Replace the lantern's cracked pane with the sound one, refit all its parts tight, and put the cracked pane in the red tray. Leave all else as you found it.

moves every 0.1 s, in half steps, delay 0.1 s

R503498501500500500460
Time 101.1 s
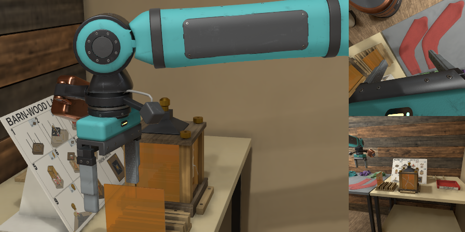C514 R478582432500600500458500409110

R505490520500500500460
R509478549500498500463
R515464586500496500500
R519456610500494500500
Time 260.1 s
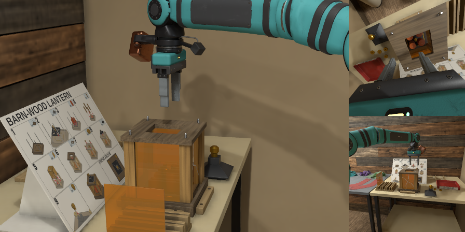C514 R499574553500600501464501407062

R466512372500484500500
R472528393498486501500
R481542424498490501500
R489554457498494501500
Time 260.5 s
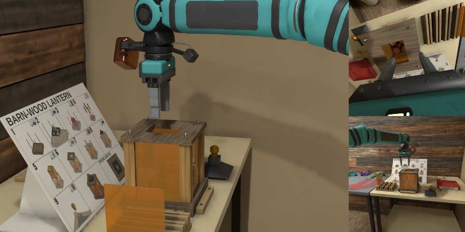C514 R494577536501600501472501404062

R497562482
R500560494
R501550498
R501534498
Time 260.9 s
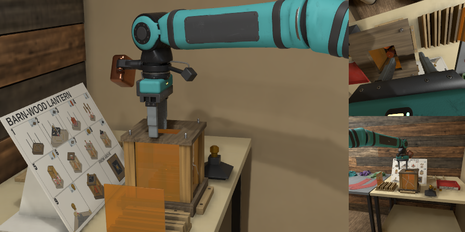C514 R493588533501600500473500404062

hold
hold
hold
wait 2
R500498500501498502468
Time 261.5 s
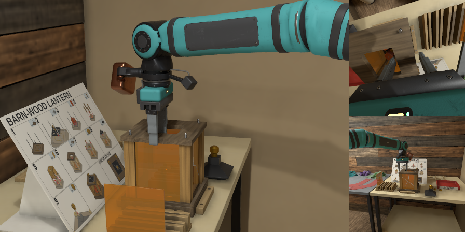C514 R493591533500600500473500404062

hold
hold
hold
R501496498
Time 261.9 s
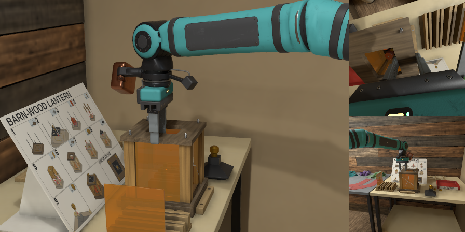C514 R493591533500600500474500403045

R501492498
R501484498
R501474498
R501466498
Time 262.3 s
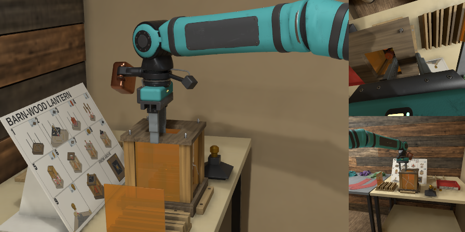C514 R493590533500600500474500403045

R501462498
R501462498
R502472499
hold
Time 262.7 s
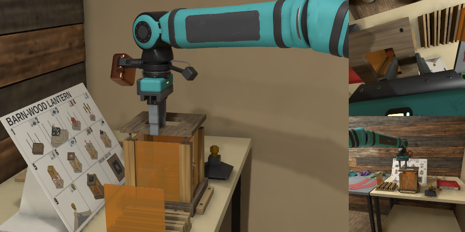C514 R493585533499600500474500403045

R502492499
hold
hold
R502470499
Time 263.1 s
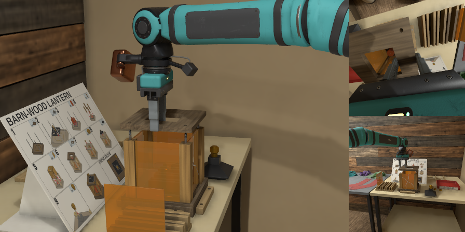C514 R493583533500600500474500403045

R506444507
R514430529
R526438557
R540464590
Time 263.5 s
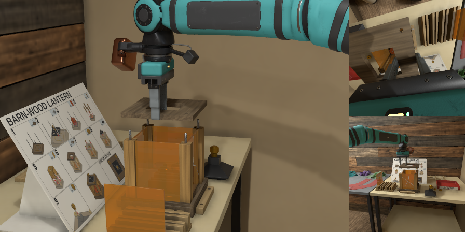C514 R494575536499600500474500403045

R548488611
R554510624
R556526625
R556536625
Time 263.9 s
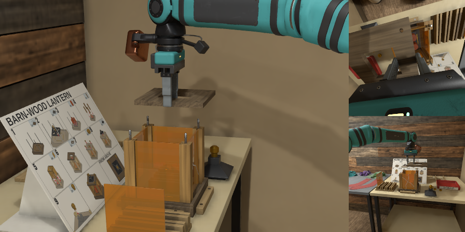C514 R503575556499600499474499403045

R556542623
R553548622
R553552620
R552556618
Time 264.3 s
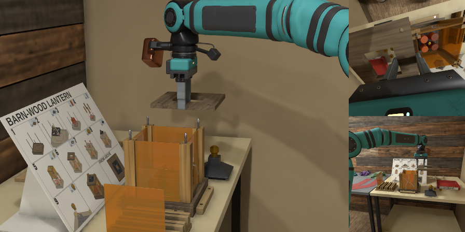C514 R512583577499600499474499403045

R552558616
R551560614
R550564613
R550566611
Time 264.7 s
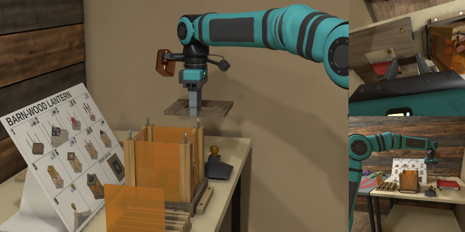C514 R520593597499600500474499403045

R550570611501502498500
R547572609
R547576607
R545580604
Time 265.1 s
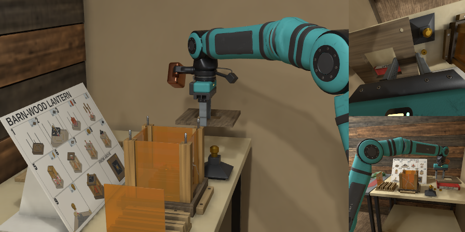C514 R528606616500600499473499404045

R544582600
R542590592
R537594581
R526588557
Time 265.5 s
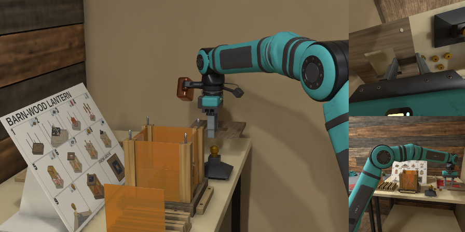C514 R535621632500600499473499404045

R515576531
R507558511
R504542501
R502524499
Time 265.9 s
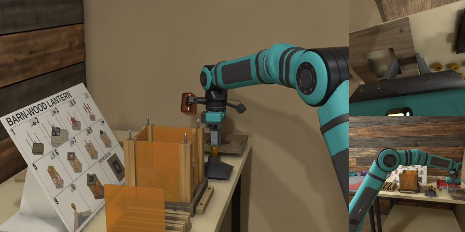C514 R536633636500600500473500404045

R501510498
hold
hold
hold
R499496498502500499517
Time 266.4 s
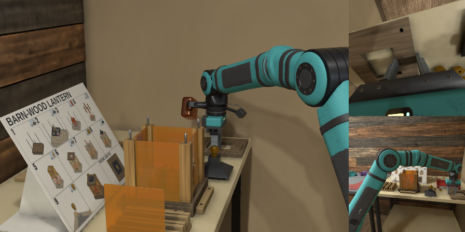C514 R537634636500600500473500404045

hold
hold
hold
R502494499
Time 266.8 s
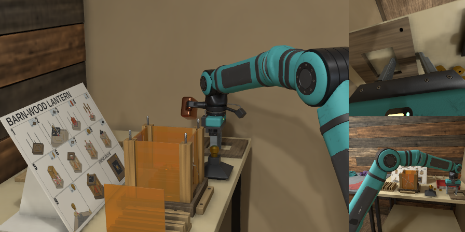C514 R536634636501600500473501404062

R502472499
R501448498
R499428490501506502500
R496422478500514500462
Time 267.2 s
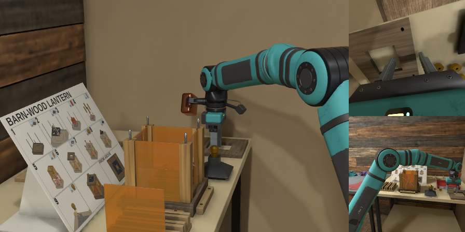C514 R536628636500600501473501404062

R489418453500530500500
R483414426500542500500
R478412402500552500500
R475414389500554500500
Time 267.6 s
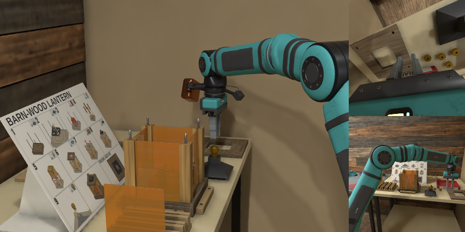C514 R534615626500600500454501411024

R473420383500556500500
R473424382500556500500
R473428380500556500500
R472430381499556501500
